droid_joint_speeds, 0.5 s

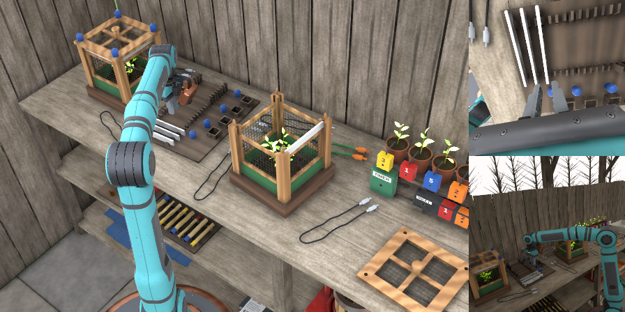R joints -38 3 95 0 82 116, 555 382 974, 0 0 -100, 98 20 0, 19. Base. Camera -481 -971 2298, 51 52 -69, 66 -75 -9

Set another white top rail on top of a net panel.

[-0.08, 0.06, 0.02, -0.01, -0.08, 0.23, 0.83, 0.000, 0.000, 0.000]
